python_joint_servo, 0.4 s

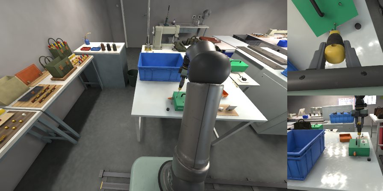R joints 2 28 -15 82 7 71 98, 587 -122 255, 0 -1 -100, -90 43 -1, 31. Torso joints 452. Base. Camera 12 152 705, 69 2 -72, 2 -100 0
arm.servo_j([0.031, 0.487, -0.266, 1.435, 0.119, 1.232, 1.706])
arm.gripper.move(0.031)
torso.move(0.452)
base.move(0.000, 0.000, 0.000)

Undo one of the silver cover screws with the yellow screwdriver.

arm.servo_j([0.153, 0.480, -0.093, 1.439, 0.039, 1.225, 0.871])
arm.gripper.move(0.022)
